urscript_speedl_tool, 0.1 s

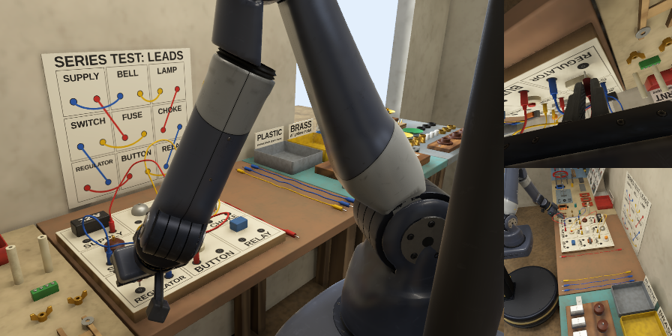R -194 401 560, -42 70 58, -83 -3 -56, 11. Base. Camera 467, 0 34 94, 100 0 0

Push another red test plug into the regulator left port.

speedl(in_tool([0.018, 0.007, 0.018, 0.05, -0.01, -0.05]), a=5)
rq_move(255)
set_base([0.000, 0.000, 0.00])
